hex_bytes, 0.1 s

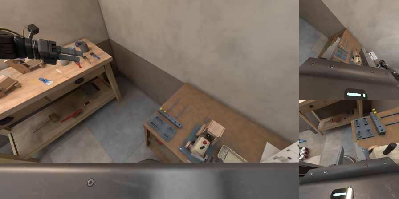R 227 676 78, -67 50 55, 65 5 76, 34. L -317 287 434, 75 50 44, 66 -61 -43, 70. Base. Head 0 55. Camera 1622, 0 82 57, 100 0 0

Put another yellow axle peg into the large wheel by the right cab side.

8CC81591F8157E87F4AFD8008008008008008005D1800800800800800
